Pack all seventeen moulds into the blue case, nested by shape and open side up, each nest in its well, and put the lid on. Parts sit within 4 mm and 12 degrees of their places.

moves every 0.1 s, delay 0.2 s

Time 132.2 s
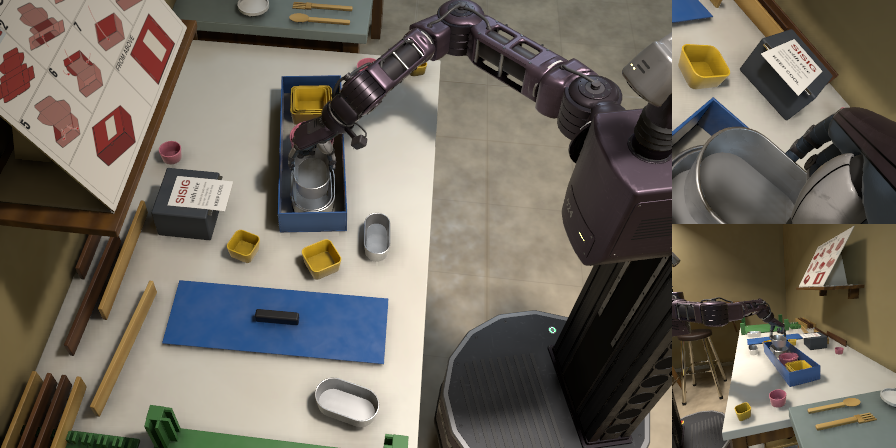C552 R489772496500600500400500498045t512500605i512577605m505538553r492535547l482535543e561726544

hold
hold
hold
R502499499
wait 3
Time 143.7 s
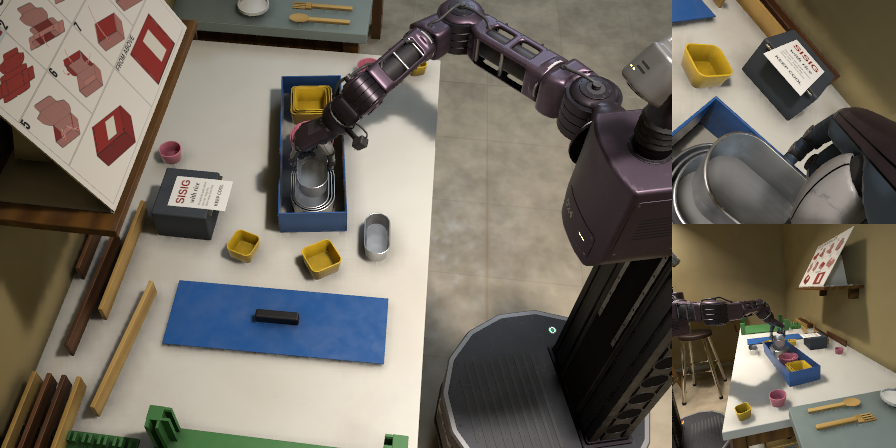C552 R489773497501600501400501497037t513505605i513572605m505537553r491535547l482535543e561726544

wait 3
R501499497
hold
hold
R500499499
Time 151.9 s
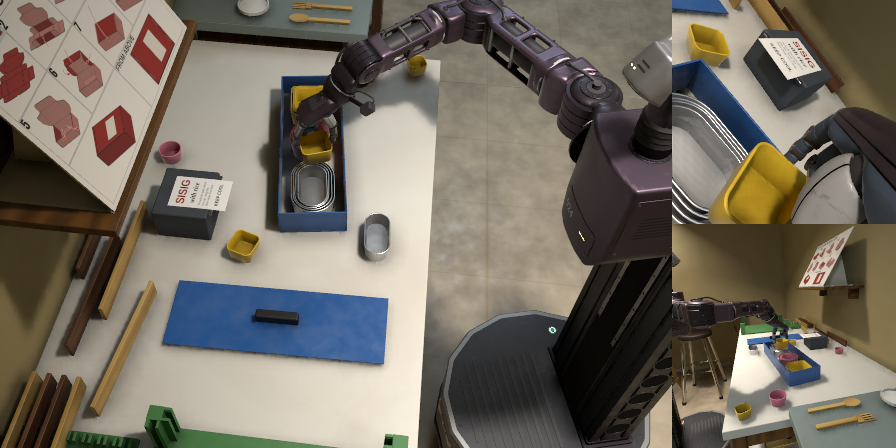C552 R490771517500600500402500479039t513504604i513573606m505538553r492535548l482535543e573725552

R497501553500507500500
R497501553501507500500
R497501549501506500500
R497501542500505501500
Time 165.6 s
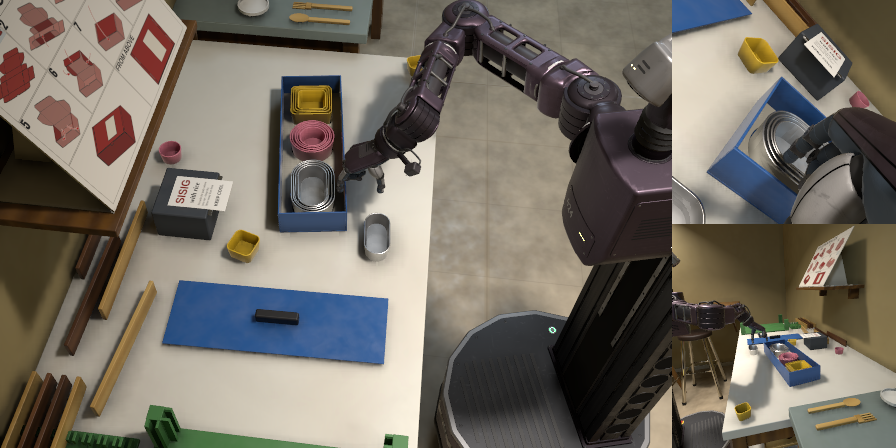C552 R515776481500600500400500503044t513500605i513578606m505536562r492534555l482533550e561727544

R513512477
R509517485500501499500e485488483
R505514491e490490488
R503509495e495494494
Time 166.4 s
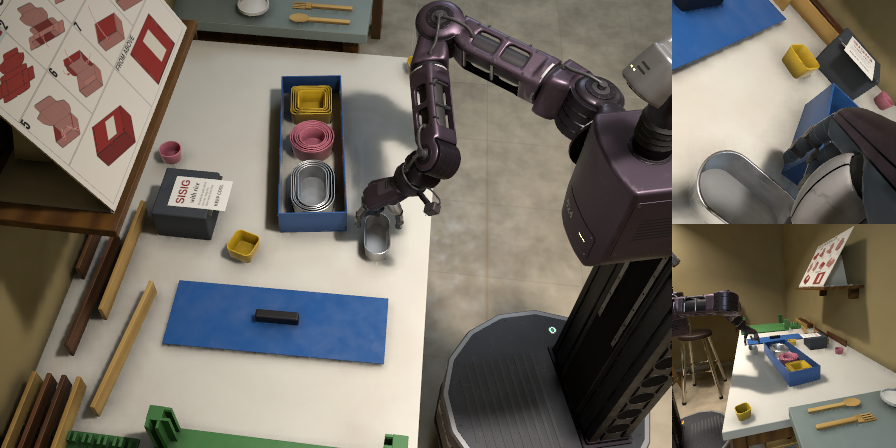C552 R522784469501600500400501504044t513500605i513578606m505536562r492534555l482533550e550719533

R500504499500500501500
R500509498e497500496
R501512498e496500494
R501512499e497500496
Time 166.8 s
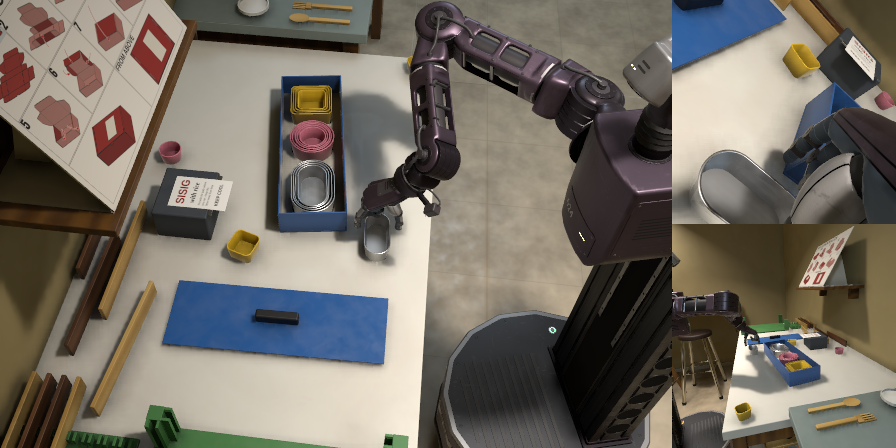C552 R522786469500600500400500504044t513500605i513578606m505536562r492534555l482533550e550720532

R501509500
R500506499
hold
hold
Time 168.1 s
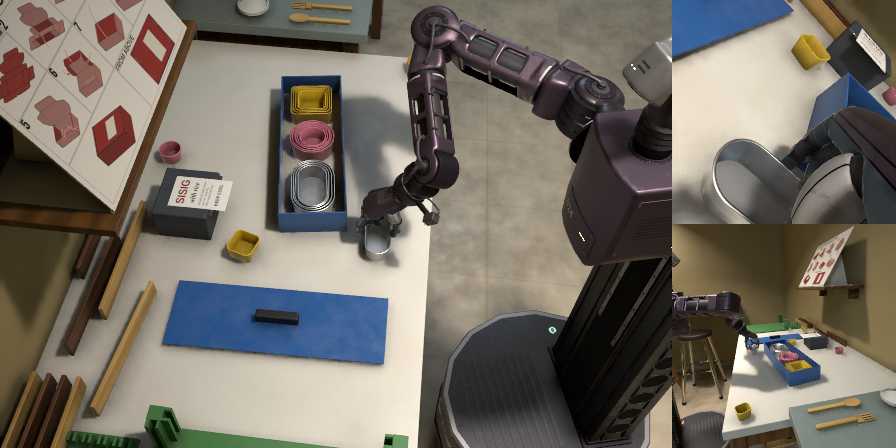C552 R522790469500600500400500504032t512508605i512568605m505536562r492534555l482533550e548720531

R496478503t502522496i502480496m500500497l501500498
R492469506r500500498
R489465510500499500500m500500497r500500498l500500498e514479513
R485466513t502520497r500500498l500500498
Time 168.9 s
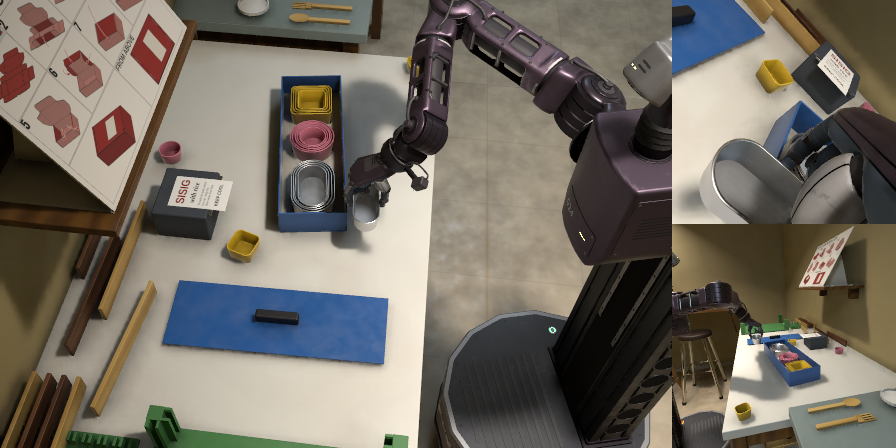C552 R512772476500600500400500502030t513509604i513567605m505536556r492533550l482533545e558711540

R465502530500498500500t501521497m500501498r500501499l500501499
R469503527500498500500e505502505
R475504522500498501500e502501502
R481504516
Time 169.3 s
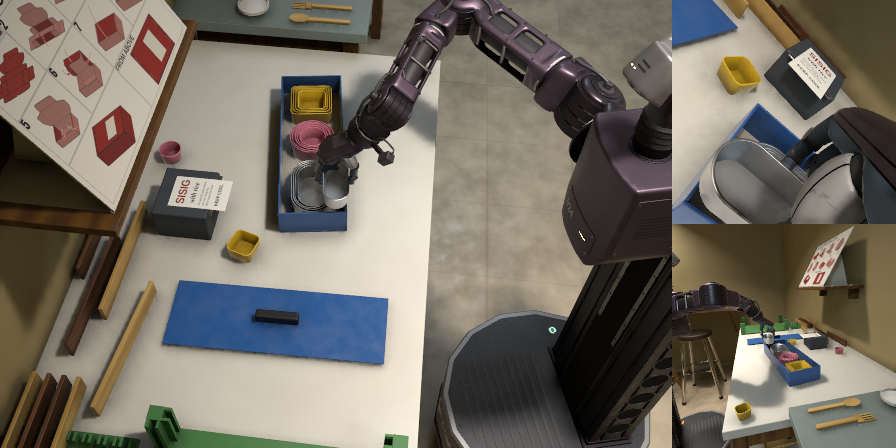C552 R498772489500600500400500499030t513509604i513567605m505537554r492534548l482534544e561712543

R488504510r499501499
R493502506
R497500502
hold
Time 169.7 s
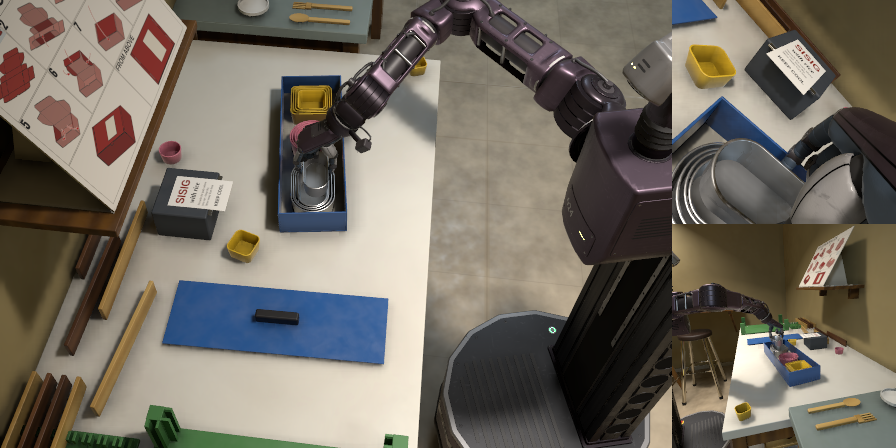C552 R490773496500600500400500498030t513509604i513567605m505537553r492535548l482535543e560713543

hold
hold
R501505499501499500500
R501510499
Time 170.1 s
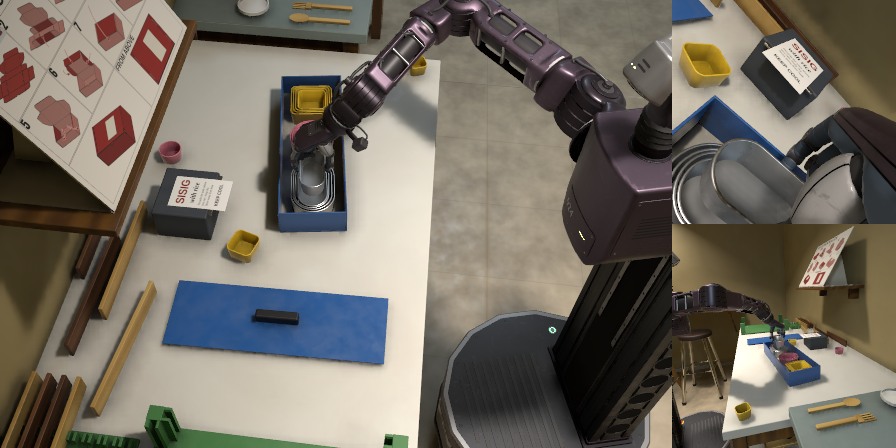C552 R489774496500600500400500498030t513509604i513567605m505537553r491535547l482535543e560713543

R500515499500499500500
R500516499
R501515499
R501512499
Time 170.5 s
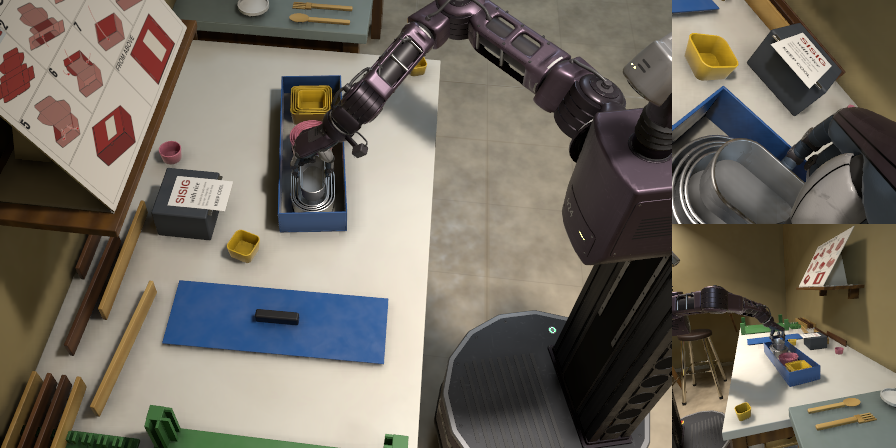C552 R489779496500600500400500497030t513509604i513567605m505537553r491535547l482535543e559716542

R501508499
R501504499
R501501499
hold
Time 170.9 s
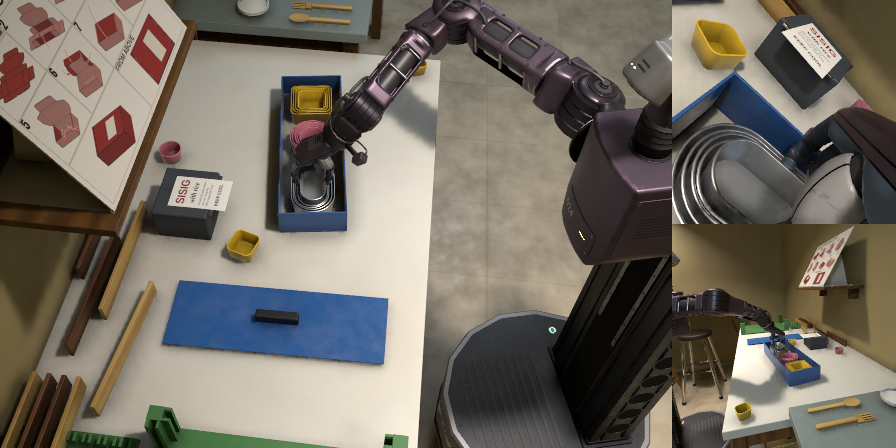C552 R489784496500600500400500497030t513509604i513567605m505537553r491535547l482535543e559717542

hold
Rt500511499i501490499
Rt499500500i500499500
R500497499t500498500i500502500
Rt500496500i500504500
R501498499t500491500i500511500m500499502r500500501l500500501
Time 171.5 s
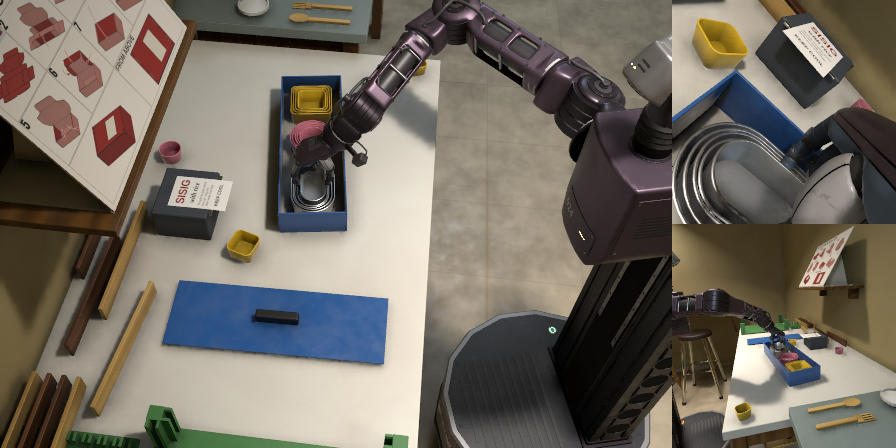C552 R489783496500600500400500497033t513507605i513568605m505537553r491535547l482535543e559717542

Rt500490500i500512500m500500505r500500503l500499503
R501499500t500494500i500508500m500500505r500499503l500499502
Rm500500505r500499505l501499504
R501498499m500500505l500500503
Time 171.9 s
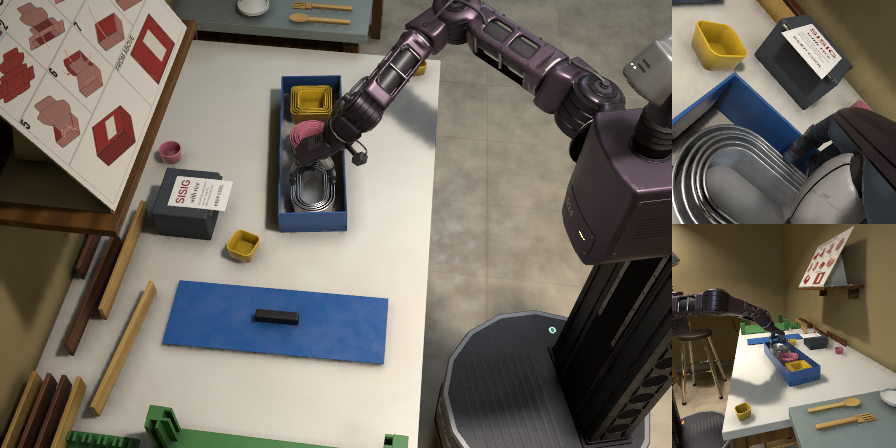C552 R489783496500600500400500496049t513497605i513580605m505537557r491535550l482534545e559717542

R500494498t500501500r500500504
R498489496500501500500m500500502r500500502l500500501
R492484490500504500500l500500501e491491490
R485482483500507500500r500500501e484488482
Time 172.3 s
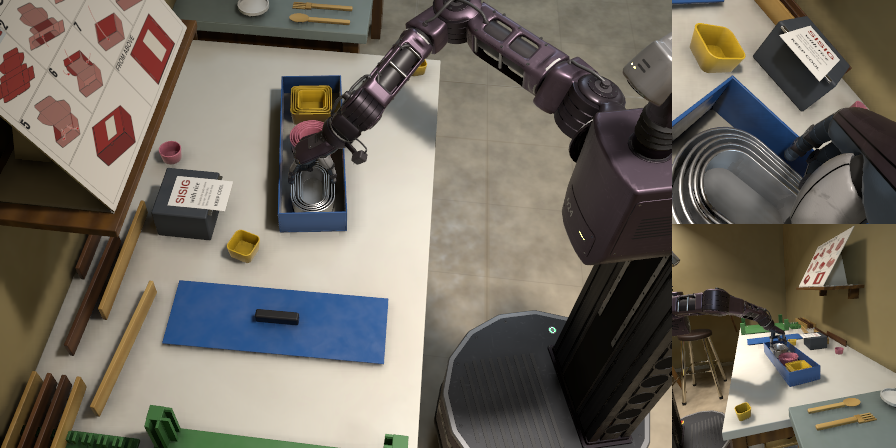C552 R489781496500600500400500497048t513498605i513581606m505537562r491534555l481534548e559716542

R475485473500510500500e474489469
R467489465500514500500
R462492460501516500500
R462493460501516500500
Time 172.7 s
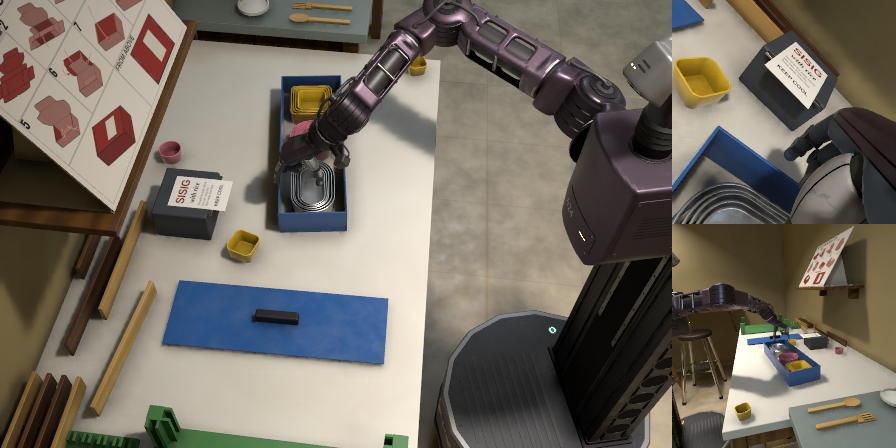C552 R479775486500600500401500512048t513498605i513581606m505537562r491534555l481534549e548712529

R465495463500515500500
R468496466500513501500
R475497473500511501500
R481498479500509501500
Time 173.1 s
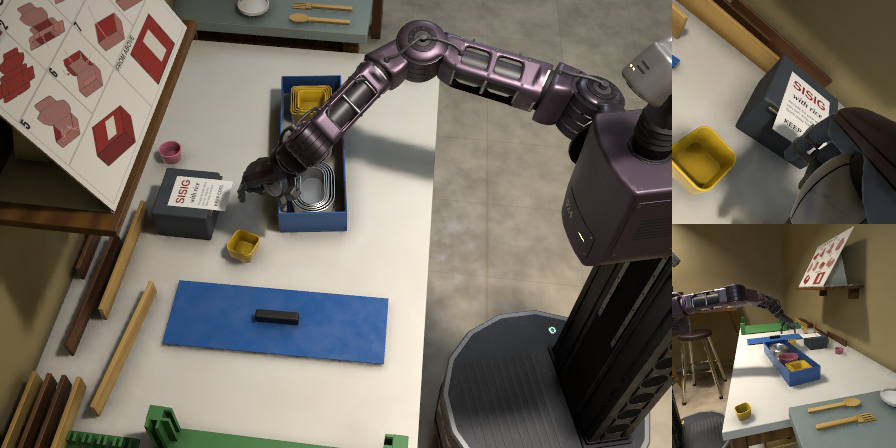C552 R463773470501600500406501533048t513498605i513581606m505537562r491534555l481534549e537714505

R487499485500506501500
R493499490500503501500
R498500496
hold
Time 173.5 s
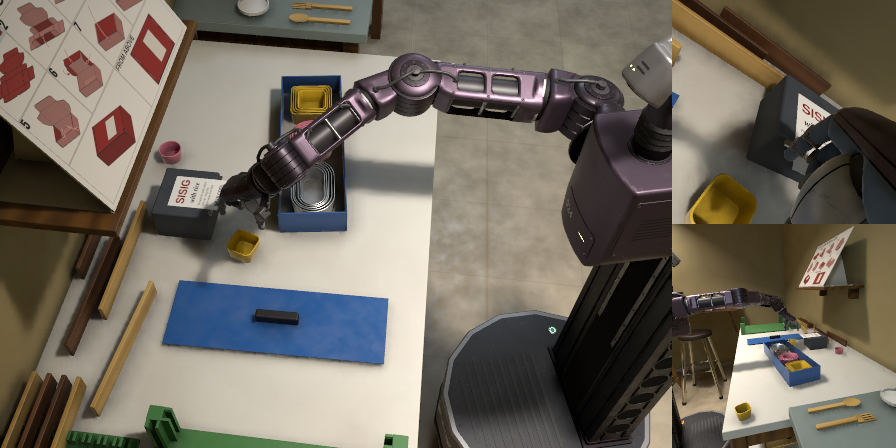C552 R457772463501600500409501542048t513498605i513581606m505537562r491534555l481534549e534717492

hold
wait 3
R500498500
hold
hold
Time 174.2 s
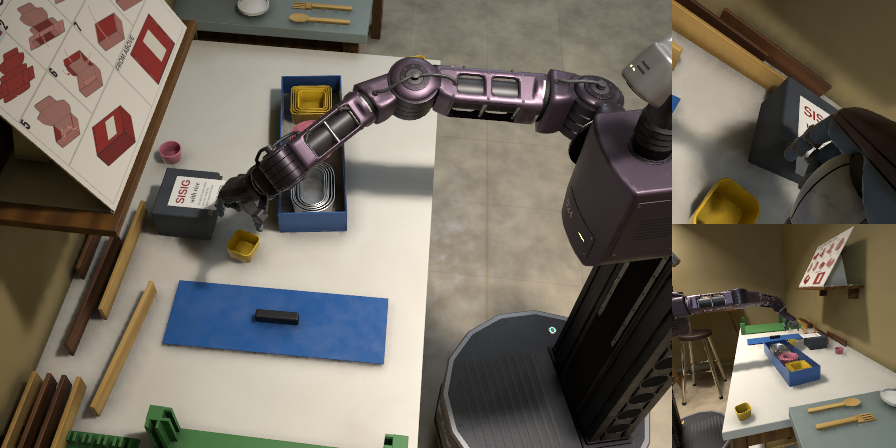C552 R456772463500600500409500542048t513498605i513581606m505537562r491534555l481534549e534718491

hold
R501504499
R502510499e499503498
R502519499e498507496
R501525499
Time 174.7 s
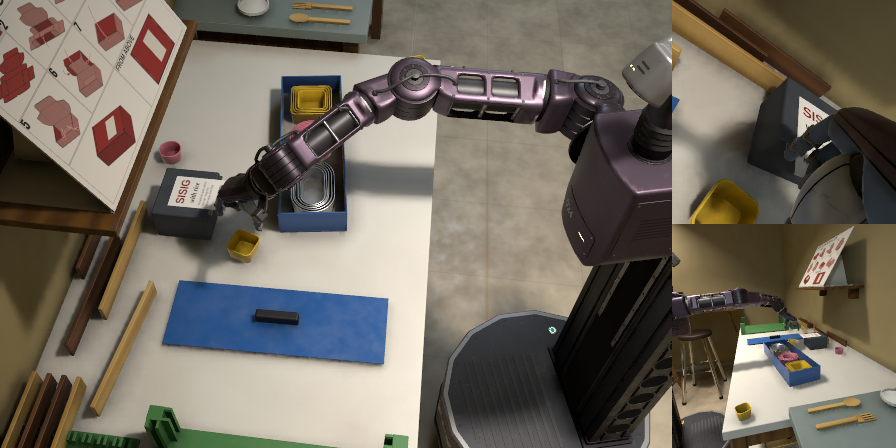C552 R456774463500600500409500542048t513498605i513581606m505537562r491534555l481534549e534718491

R501527499501501500500
R501523499
R502519499
R502515499
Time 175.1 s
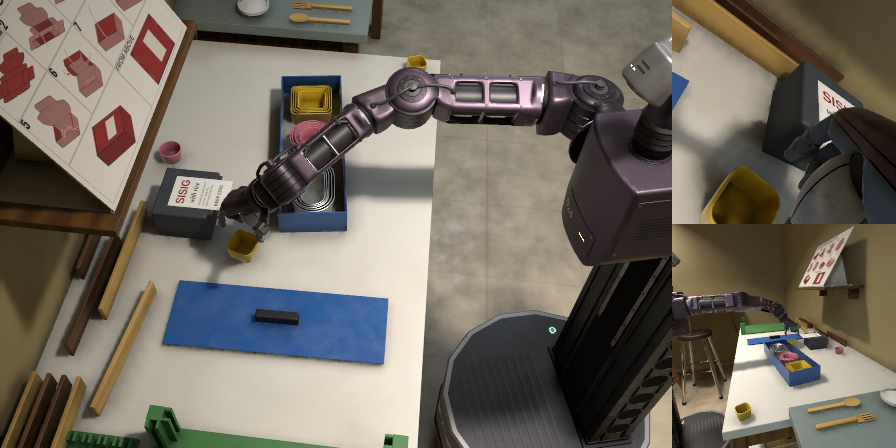C552 R456784463501600501410500543048t513498605i513581606m505537562r491534555l481534549e534724489

R501510500
R501505499
R501502499
hold
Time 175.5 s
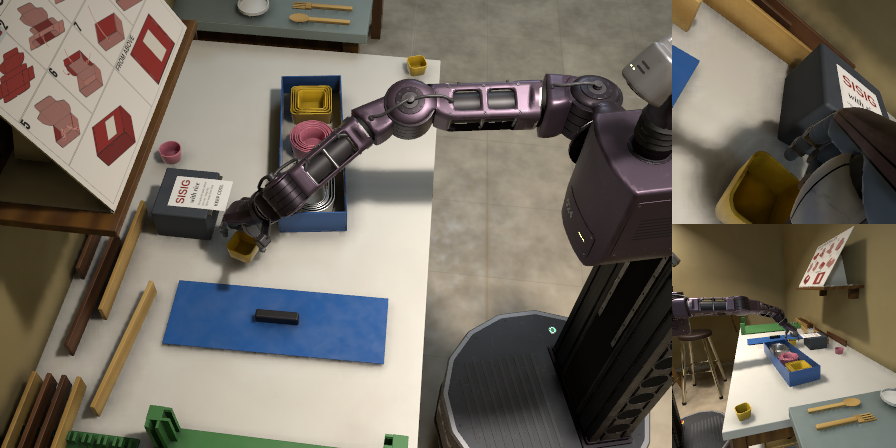C552 R456790463500600501410500543048t513498605i513581606m505537562r491534555l481534549e534727488

hold
hold
Rt500511500i500489500l501499501
R501500499
Rt500510500i500490500
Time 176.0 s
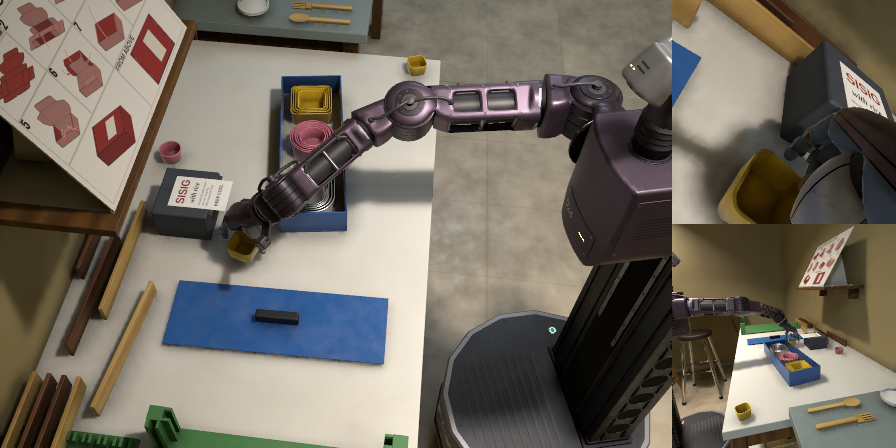C552 R456790463500600501410500543044t513501605i513578606m505537562r491534556l482533549e534727488

Rt500509500i500490500
Rt500501500i500497500
R501498499t501509499i501491499m500500498r500500498l500500498
R501493499t501517498i502484498m500500497
R501486500t501519497i502482497r500500497l501500498
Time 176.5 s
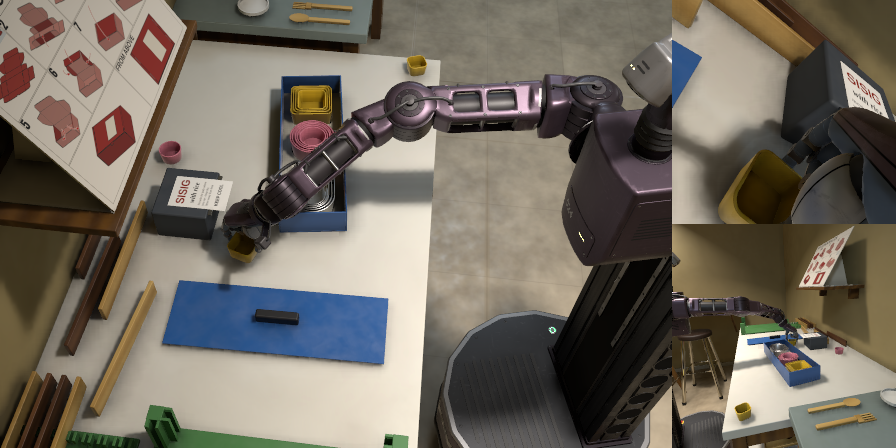C552 R456790463500600501410500543033t513508605i513569606m505537562r491534555l482533550e534728488

R501475500t501521497i502479497m500500497l501501498
R502466501i501479496r500500498
R504460507500499500500m500500497r500500498l500500498e503474516
R506460515500497500500r500500498l500500498e505473525
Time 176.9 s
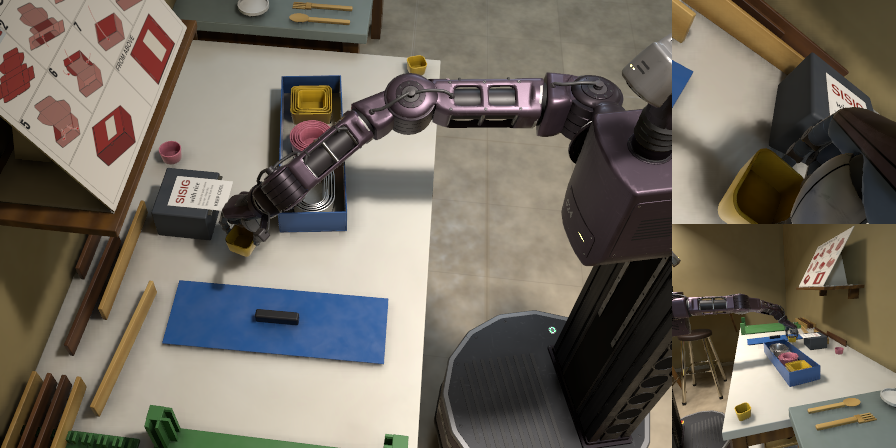C552 R456781463500600501410500543031t513509605i513569606m505537558r492534552l482534547e534722490

R510469527500496500500e508477536
R513481536500495500500m500500498r500500498l500500498e512483544
R516492545500494500500e515490550
R517498550500493500500e519496552
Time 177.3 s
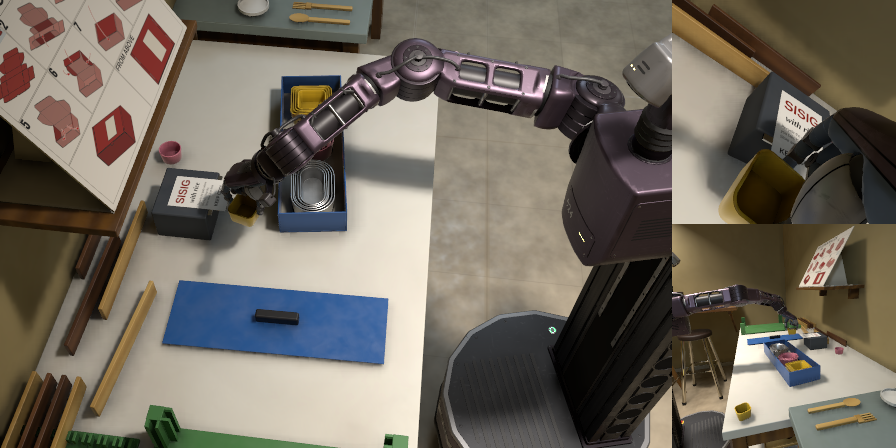C552 R460768474500600500407500538031t513509605i512568605m505537555r492534550l482534545e537712504

R518502552500493500500m500501498r500501498l500501499e523500551
R518503552500493500500e525502547
R519502553500493499500e528502544
R519502552500493499500
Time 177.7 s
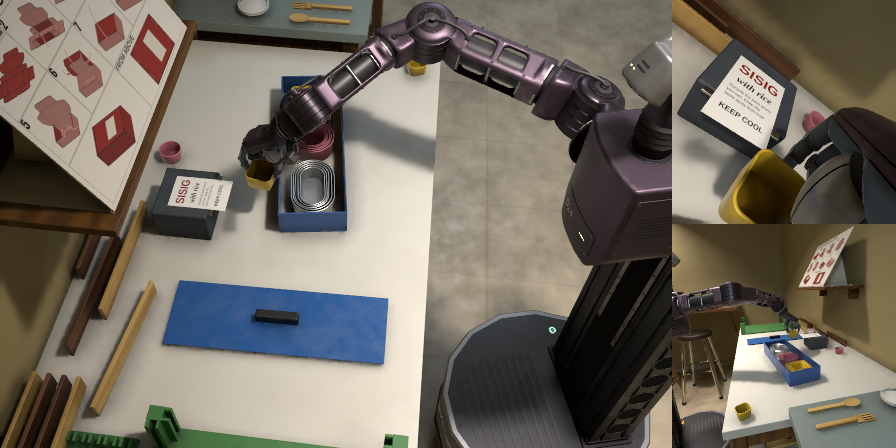C552 R467769496499600500404499528031t513509605i512568605m505538553r492534548l482534543e546711526

R518502552500493500500
R518503552500493500500
R518502552500493500500
R518502552500493500500
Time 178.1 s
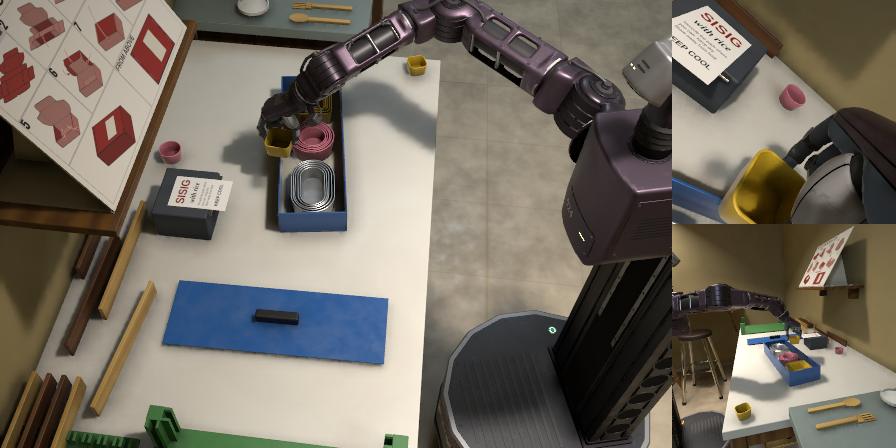C552 R475770518500600500402500518031t513509605i512568605m505538553r492535548l482534543e559714542

R518503552500493500500
R518504552500492500500
R516504547500493500500
R514504541501494500500t500521497r500501499l500501500e515502508
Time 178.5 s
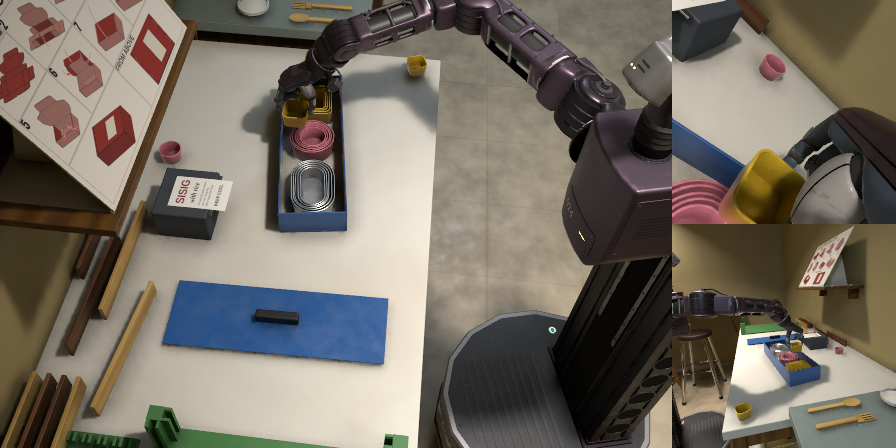C552 R482772541500600499400500507031t513509605i512568605m505538553r492535548l482534543e571719551

R512503534501495500500e511501506
R509502527500496500500
R507502517
R504500510501499500500
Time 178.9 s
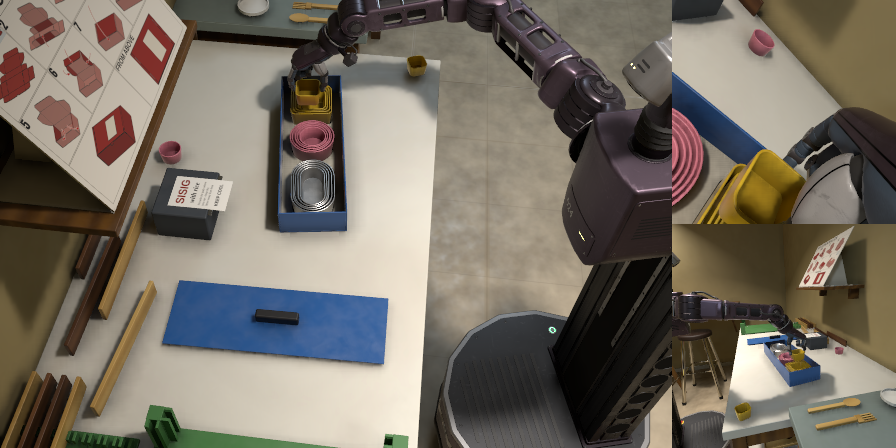C552 R487773556500600499400500499031t512509605i512568605m505538553r492535547l481535543e576720554

R502500504501499500500
hold
R501499499
hold
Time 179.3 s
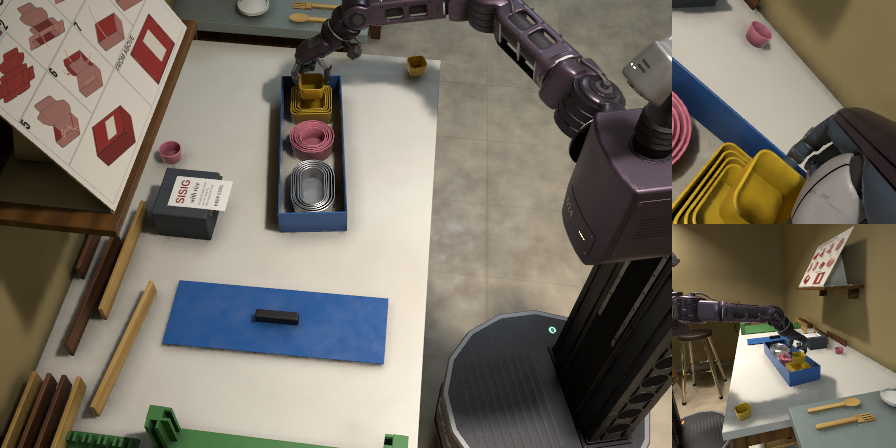C552 R488774559500600500400500498031t512509605i512568605m505538553r492535547l481535543e577720554

hold
hold
hold
R501500498
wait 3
R500504499
R500509499500501500500
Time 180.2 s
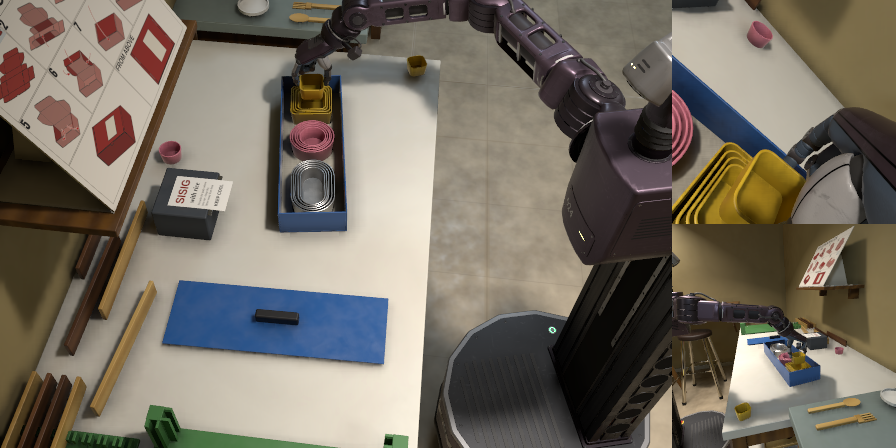C552 R488774559500600500400500498031t512509605i512568605m505538553r492535547l481535543e577720554

R500513499
R500516499
R501515499
R501512499
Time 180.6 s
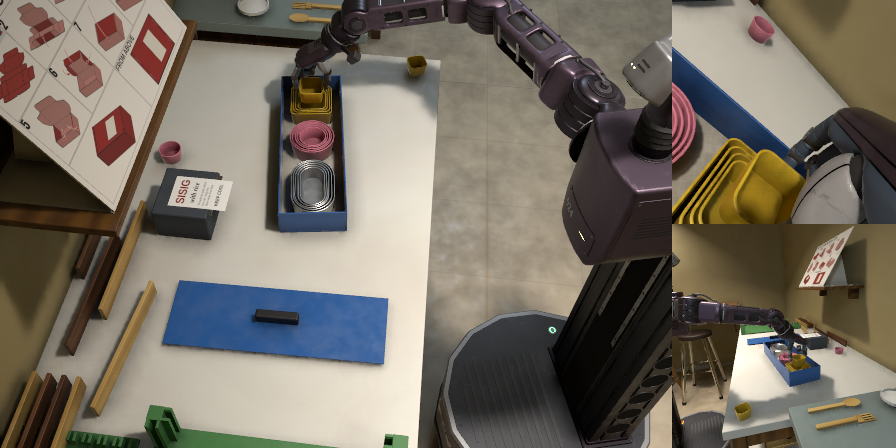C552 R488778559500600500400500499031t512509605i512568605m505538553r492535547l481535543e576722554

R501507499
R501504499
hold
hold
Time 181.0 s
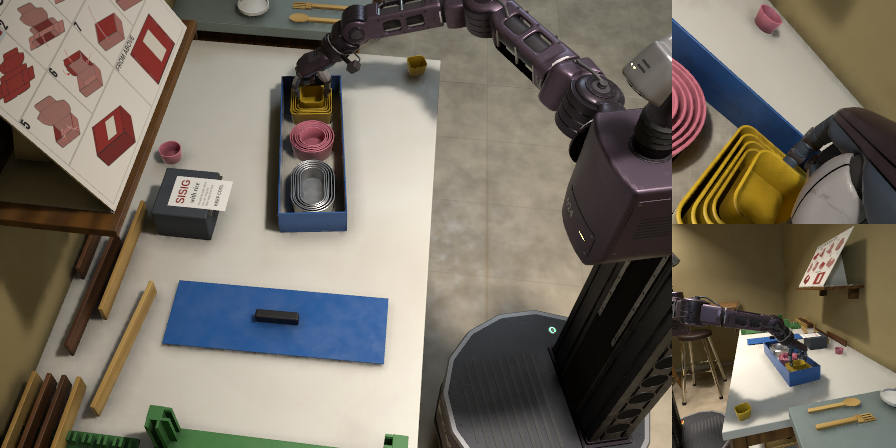C552 R488783559500600500400500499031t512509605i512568605m505538553r492535547l481535543e575723554

hold
Rt500511499i501490499
R500498498t500501500i500499500
R500497498t500498500i500502500
R501497499t500496500i500504500
Rt500490500i500510500m500499502r500500501l500500501
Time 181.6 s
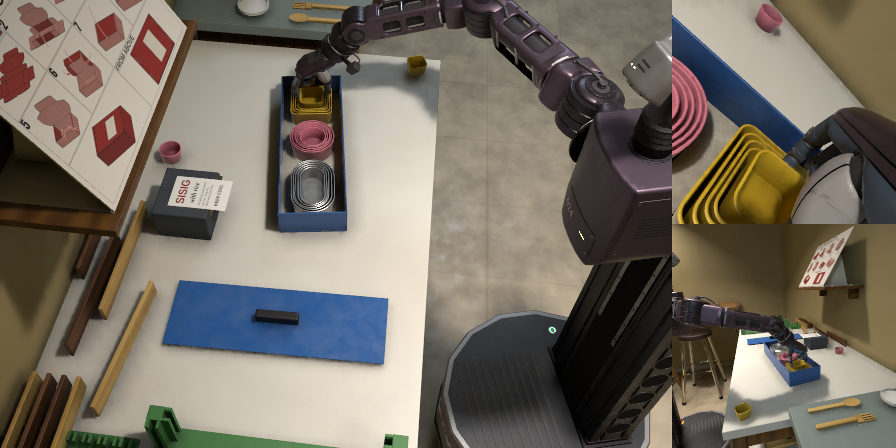C552 R488783559500600500400500499034t512507605i512570605m505538553r492535547l481535543e575723554

Rt500489500i500511500m500499506r500497503l501497503
Rt500493500i500507500m500498506r500499505l500499503
Rm500500506l500499504
R501498499t501504500i501495500m500500505r500500506l500499505
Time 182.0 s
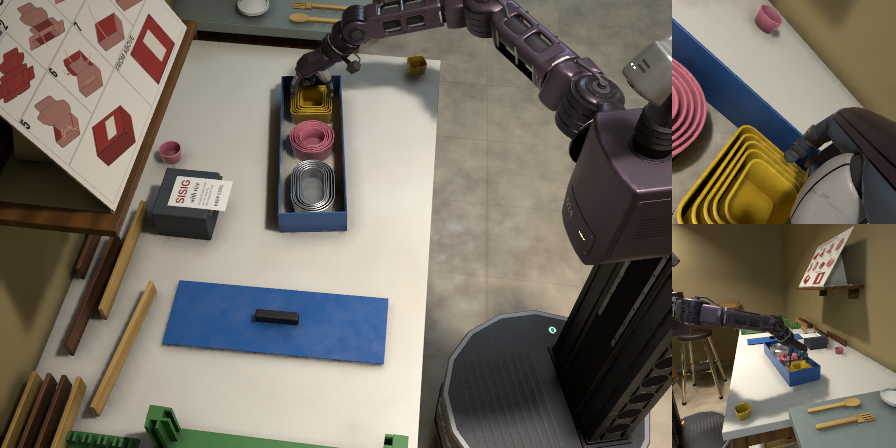C552 R488783559500600500400500499050t512497605i512582605m505536558r492533550l482533545e575723554

R501494499r500500504
R503490500t500504500i500496500
R509486504500499500500t500504500i500497500
R517484508500498500500t500501500
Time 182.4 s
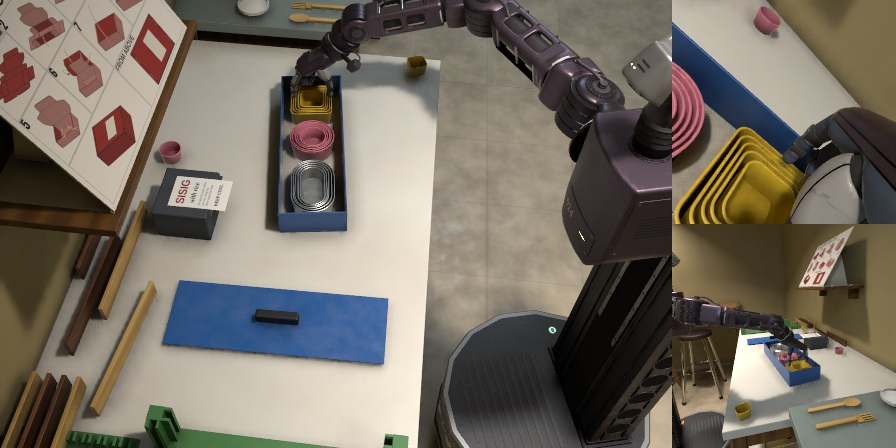C552 R488781560500600500400500499043t513501605i513577605m505536563r492534555l482532550e576722554

R527488515500497500500t500507500i500491500m500500499r500500499l501501499
R536495520500496500500t500502500i500497500r499500500l501500500
R541498523500496500500t500510500i500490500m500500498r500500499l500500498
R544499525500495499500t500498500i500505500m500500501r500500501l500500501
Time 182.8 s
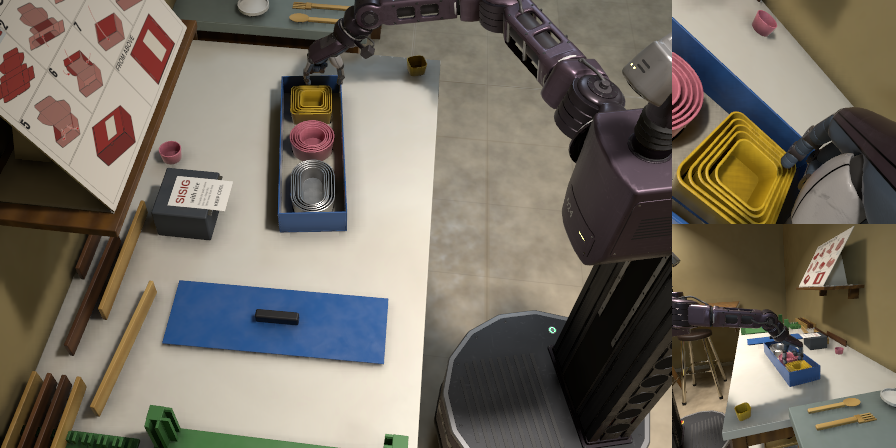C552 R498776566499600500400499495035t513506605i513570606m505536562r492534555l482533550e587723559

R545500526500495499500m500500501l500500501
R545501525500495500500l500500501
R545505526500495500500e532511503
R543508525500496499500e528513501
